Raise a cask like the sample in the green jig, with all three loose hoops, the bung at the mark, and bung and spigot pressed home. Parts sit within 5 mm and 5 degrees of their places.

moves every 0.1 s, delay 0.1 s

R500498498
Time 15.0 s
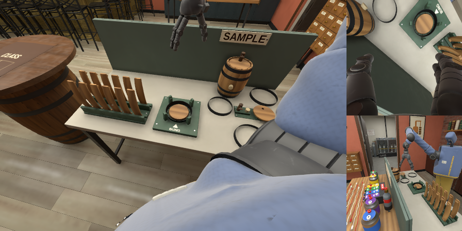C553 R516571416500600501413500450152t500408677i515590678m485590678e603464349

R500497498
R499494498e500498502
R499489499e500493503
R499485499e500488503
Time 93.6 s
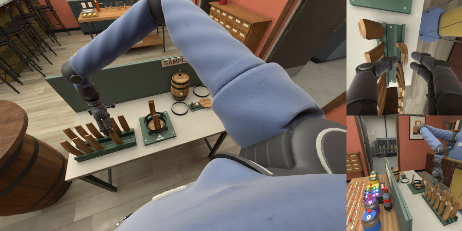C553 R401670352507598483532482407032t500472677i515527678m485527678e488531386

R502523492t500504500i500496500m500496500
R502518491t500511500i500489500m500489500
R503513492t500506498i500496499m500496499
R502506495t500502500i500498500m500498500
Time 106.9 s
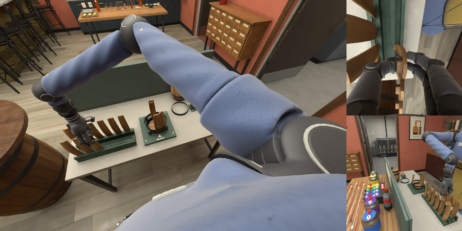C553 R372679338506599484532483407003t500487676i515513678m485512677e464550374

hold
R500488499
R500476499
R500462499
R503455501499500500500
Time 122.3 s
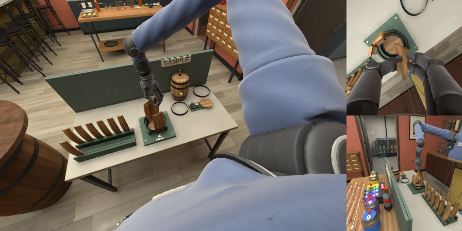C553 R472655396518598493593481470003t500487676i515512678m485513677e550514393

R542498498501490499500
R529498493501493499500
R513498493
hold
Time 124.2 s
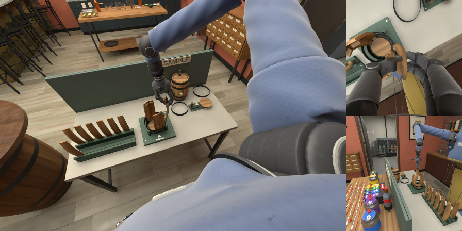C553 R485655395519598496596481480003t500487676i515512678m485513677e562515393

R488505487
R486513486500501498500
R489520489
R493525493
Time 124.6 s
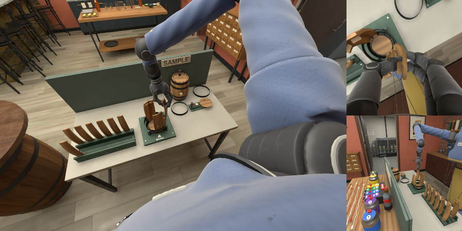C553 R481660391521598496595479479003t500487676i515512678m485512677e554519395

R497525496
R499522498e493515504
R499518498e494512503
R499515497e496513503
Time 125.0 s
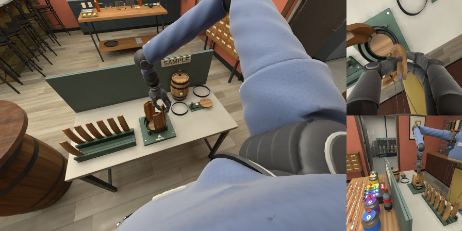C553 R480670390521598495595478479003t500487676i515512678m485513677e550525396

R499513497e496510502
R499512498e497510502
R499511498
R499506499
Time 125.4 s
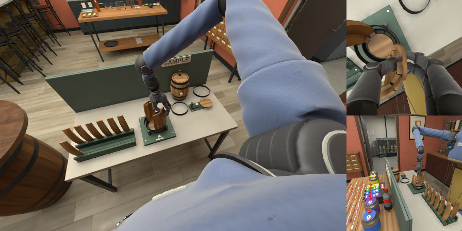C553 R480677390521598496595479479003t500487676i515512678m485512677e548529397

hold
hold
Rt500516493i500486494m500487494
R500501499t500505498i500495498m500495498
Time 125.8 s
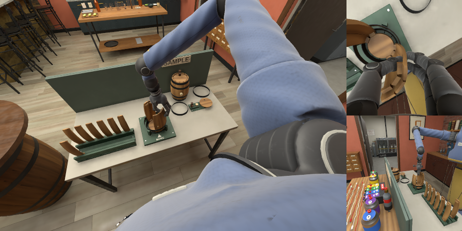C553 R479677390521598496595479479003t500487676i515513678m485513677e548529397

Rt500499500i500501500m500501500
Rt500498500i500502500m500502500
Rt500497500i500503500m500503500
hold
Rt500498500
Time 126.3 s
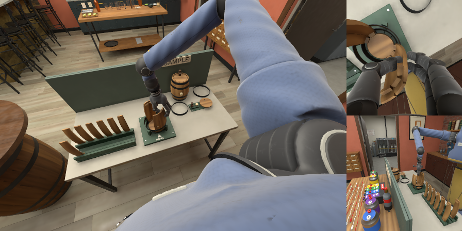C553 R479678390521598496595479479009t500484676i515516678m485516677e548529397

Ri500502500
Rt500495501i500505500m500504501
R498495499t500489501i500510500m500510501
R496492499
R494489500i500507500m500507500
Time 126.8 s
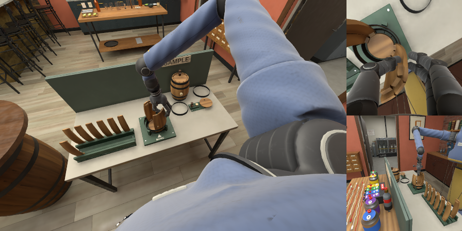C553 R479677390521598496595479479023t500477677i515522678m485522678e548528397

R493487500
R493479500t500499500
R492470499
R486462497500501500500e496479495
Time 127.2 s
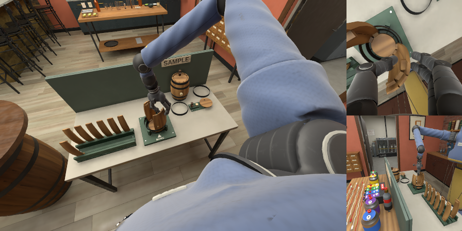C553 R476670390521598496595479479032t500472677i515527678m485527678e548523396

R478460494500502500500e489479495
R466468487500504500500e476485496
R456479481500507500500e465492497
R450486478500509500500e461499498
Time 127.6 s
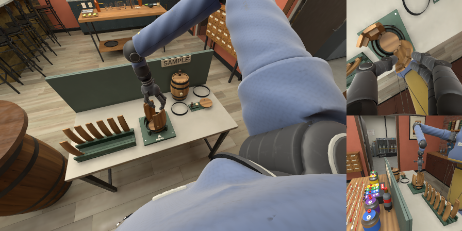C553 R465656387520598495595480475032t500472677i515527678m485527678e538516394

R450488478501510501500
R451490477501511501500
R452492477501511501500
R451494477500512501500e460507495
